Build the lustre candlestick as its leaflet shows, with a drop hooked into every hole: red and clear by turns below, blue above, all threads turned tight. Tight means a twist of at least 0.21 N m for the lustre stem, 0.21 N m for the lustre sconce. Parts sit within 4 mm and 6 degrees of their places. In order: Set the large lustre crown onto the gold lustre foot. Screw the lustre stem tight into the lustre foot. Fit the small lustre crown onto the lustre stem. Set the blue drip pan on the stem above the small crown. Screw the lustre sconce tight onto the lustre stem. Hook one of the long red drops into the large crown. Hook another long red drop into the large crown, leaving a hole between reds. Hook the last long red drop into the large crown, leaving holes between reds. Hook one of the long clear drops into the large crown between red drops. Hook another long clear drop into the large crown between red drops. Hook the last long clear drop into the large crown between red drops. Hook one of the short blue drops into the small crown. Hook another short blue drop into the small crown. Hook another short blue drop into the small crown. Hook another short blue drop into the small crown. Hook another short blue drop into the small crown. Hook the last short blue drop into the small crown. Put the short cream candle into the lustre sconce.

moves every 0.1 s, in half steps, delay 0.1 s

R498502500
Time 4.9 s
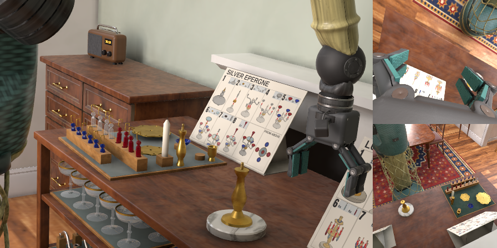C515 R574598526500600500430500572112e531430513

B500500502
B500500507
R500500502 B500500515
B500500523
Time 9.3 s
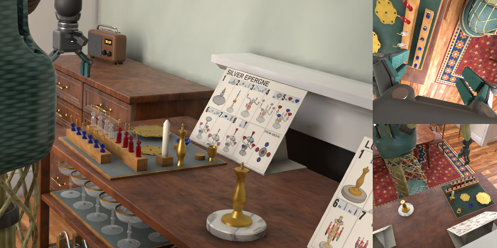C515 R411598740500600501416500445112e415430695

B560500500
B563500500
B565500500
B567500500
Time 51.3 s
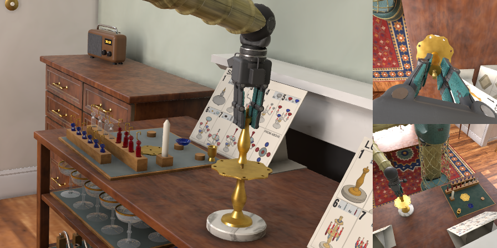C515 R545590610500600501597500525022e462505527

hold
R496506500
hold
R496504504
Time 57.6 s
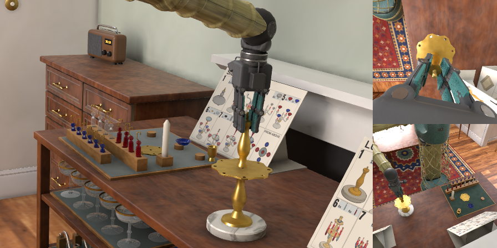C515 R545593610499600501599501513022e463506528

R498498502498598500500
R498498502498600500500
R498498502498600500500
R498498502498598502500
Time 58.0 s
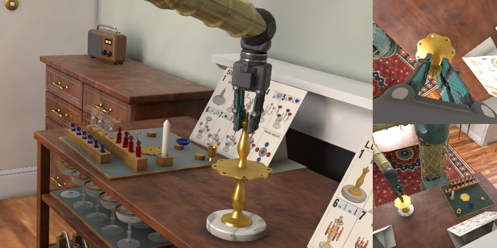C515 R545593610499600501581501441022e463504528

R498498502498598502500e500500500
R498498502498600502500
R498498502498600500500
R498498502498600500500
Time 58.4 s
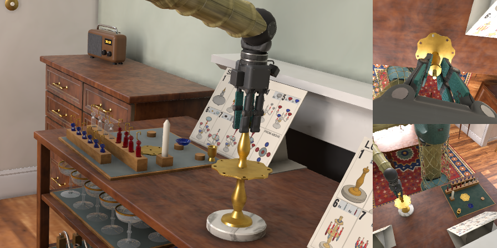C515 R545593610499600501519501402022e463504528

R498498502498600502500
R498498502498598502500
R498498502498598500500
R498498502496600500500
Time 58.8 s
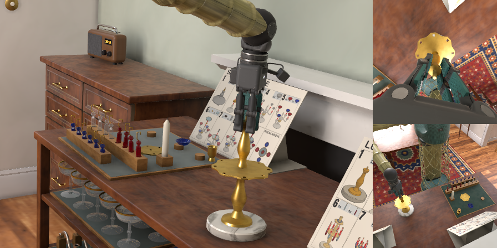C515 R545593610499600501447501415022e463502528

R498498502496600502500e502496504
R498498504498600502500
R498498504498600502500
R498498504498598502500
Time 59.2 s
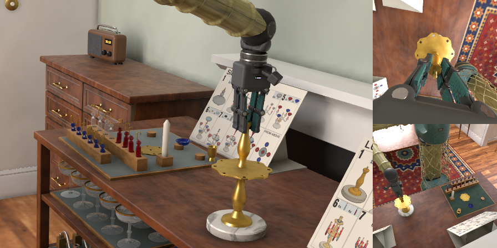C515 R545593610499600501403500475022e463501529

R498498504498598502500
R498498504498588502500
R498498504498550502500
hold
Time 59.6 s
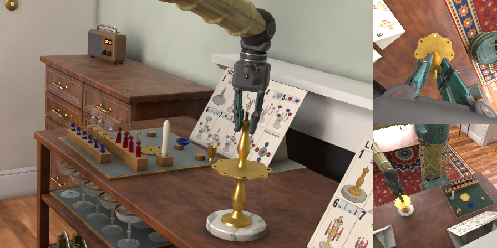C515 R545593610499600500406499533022e463500530

hold
R498500502500500500500
hold
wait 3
R498500502500500500512
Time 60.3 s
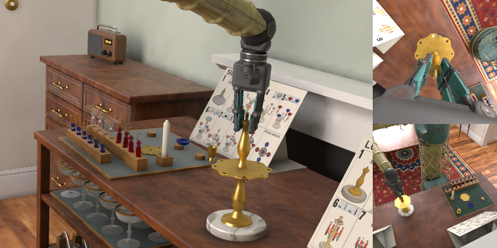C515 R545593610499600500406499534022e463500530

hold
hold
hold
R500500502500478500500
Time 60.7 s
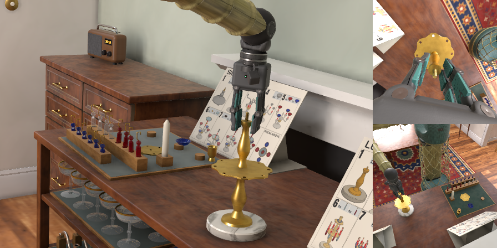C515 R545593610499600500406499534034e463500530

R500500502502438500500
R498500502502412500500
R498500502500404500500
R498500502500402500500
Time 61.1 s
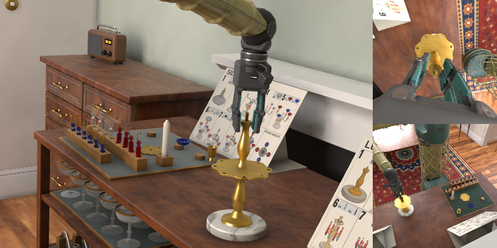C515 R545592610499600500403499477034e463500530

R498502502502402500500
R498502502502402500500
R500500500502400500500e498510494
R500500500502400500500
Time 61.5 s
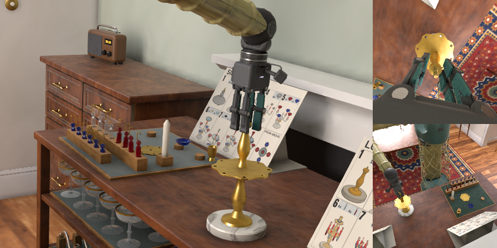C515 R545592610498600500445500417034e463502529

R498502500502402498500
R498502502502402498500
R498500502502400500500
R498500502500400500500
